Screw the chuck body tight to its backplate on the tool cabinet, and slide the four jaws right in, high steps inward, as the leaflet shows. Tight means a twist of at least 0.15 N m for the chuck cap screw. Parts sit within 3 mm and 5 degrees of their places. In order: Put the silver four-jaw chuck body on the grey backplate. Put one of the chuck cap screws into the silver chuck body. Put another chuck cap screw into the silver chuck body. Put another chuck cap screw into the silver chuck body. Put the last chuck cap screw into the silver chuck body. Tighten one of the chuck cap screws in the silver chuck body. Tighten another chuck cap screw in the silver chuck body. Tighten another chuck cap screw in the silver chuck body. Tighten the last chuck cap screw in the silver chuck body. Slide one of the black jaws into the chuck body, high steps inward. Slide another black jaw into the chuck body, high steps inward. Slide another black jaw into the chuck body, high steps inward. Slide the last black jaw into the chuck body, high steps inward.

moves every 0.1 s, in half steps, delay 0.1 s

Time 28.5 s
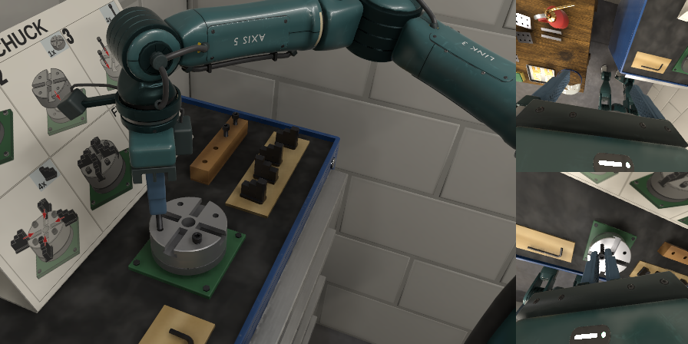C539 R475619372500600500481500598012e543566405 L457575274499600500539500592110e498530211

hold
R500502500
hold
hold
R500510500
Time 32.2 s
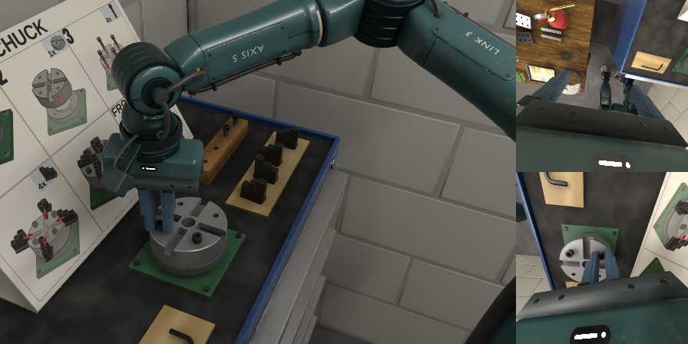C539 R475628372500600500401500517012e542560403 L457575274499600500539500592110e498529211

R500502500500602500515
R500502498500564500510
R500502498500524500500
hold
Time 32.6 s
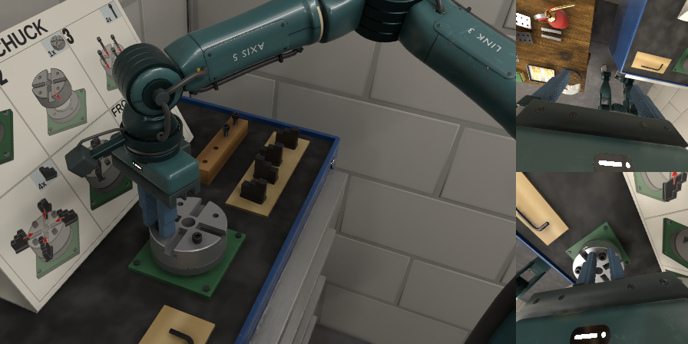C539 R475628372500600500427500568022e543558402 L457575274499600500539500592110e498529211

hold
hold
R500480504500494500500
R503464510500484500500
R507470527500460500500
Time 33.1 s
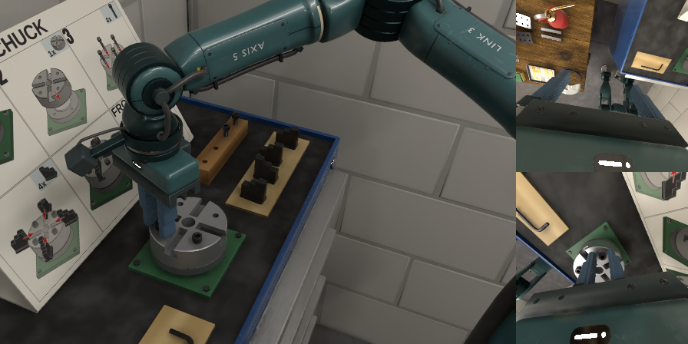C539 R475627372500600500426500568022e543557402 L457575274499600500539500592110e498529211

R513488545500432500505
R514500561500412500500
R517502569500400500500
R517502569500394500500e535512529
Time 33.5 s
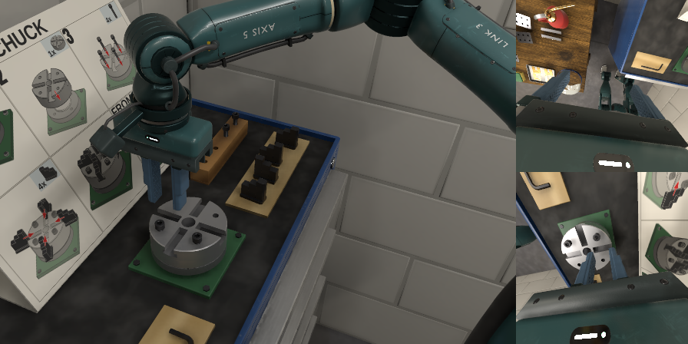C539 R478623381500600500404500529027e548558407 L457575274499600500539500592110e498529211

R519502570502392500500
R519502570502394502500
R519502568500394500500
R517502569500394500500
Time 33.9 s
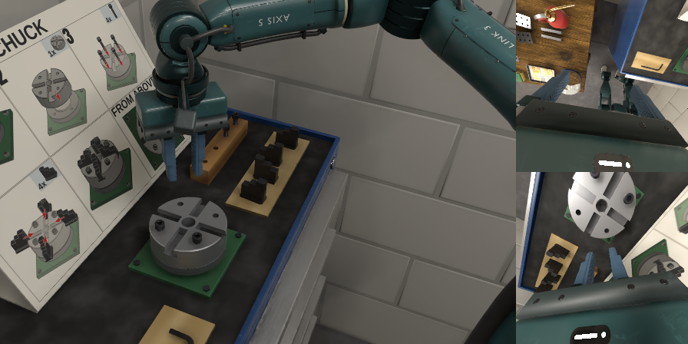C539 R482623396500600500412500452027e555561413 L457575274499600500539500592110e498530211

R517502569502392500500
R517502571502392502500e526508516
R519502570500392502500e523504514
R519500570500392500500
